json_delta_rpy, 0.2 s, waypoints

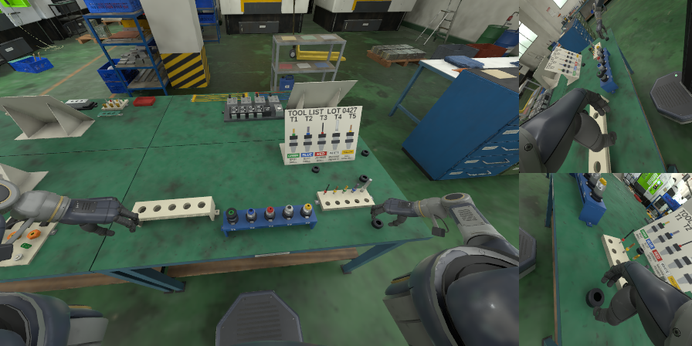R 381 -557 52, 0 1 -100, 63 77 0, 49, tips 15 15 124, 24 80 126, 6 80 125, -10 41 65, -22 39 59. L 340 373 254, 0 0 -100, -25 97 0, 40, tips 15 -19 124, 24 -74 125, 7 -74 125, -10 -40 66, -21 -39 60. Base. Camera 109 -7 741, 64 -6 -76, -9 -100 0

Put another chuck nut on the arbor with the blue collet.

{"right": {"position": {"x": 0.1, "y": -0.4, "z": -20.8}, "rotation": {"roll": -0.2, "pitch": -0.1, "yaw": 0.0}, "grip": 0.50, "thumb": {"thumb_x": 0.0, "thumb_y": -1.0, "thumb_z": 0.0}, "index": {"index_x": 0.2, "index_y": -0.8, "index_z": 0.0}, "middle": {"middle_x": 0.0, "middle_y": -0.6, "middle_z": 0.2}, "ring": {"ring_x": 0.0, "ring_y": -1.0, "ring_z": 0.3}, "little": {"little_x": 0.9, "little_y": 0.0, "little_z": 0.1}}, "left": {"position": {"x": 0.4, "y": -0.3, "z": -0.1}, "rotation": {"roll": -0.1, "pitch": 0.0, "yaw": 0.0}, "thumb": {"thumb_x": 0.1, "thumb_y": 0.5, "thumb_z": 0.0}, "index": {"index_x": 0.1, "index_y": 0.3, "index_z": 0.0}, "middle": {"middle_x": 0.0, "middle_y": 0.1, "middle_z": 0.0}, "ring": {"ring_x": 0.0, "ring_y": -0.1, "ring_z": -0.5}, "little": {"little_x": -0.2, "little_y": -0.4, "little_z": -0.4}}}
